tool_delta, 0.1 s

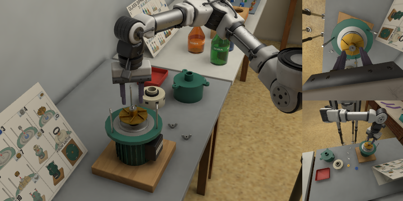R -64 584 849, -1 100 0, -99 -1 -14, 40. Base. Camera 845, -1 57 82, 100 1 0

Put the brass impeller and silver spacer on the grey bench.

R500500511
